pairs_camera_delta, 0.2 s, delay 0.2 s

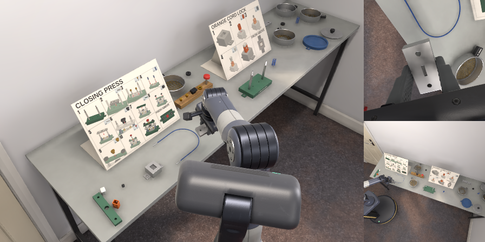R 92 24 1210, -5 41 91, -52 -79 33, 36. Base. Camera 1060, 0 -71 -71

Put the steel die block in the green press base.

position x=+0 y=+0 z=-1 rotation rx=+0.0 ry=-0.1 rz=+0.0 grip=-35 | base forward=+42 left=-122 turn_left=+4.0
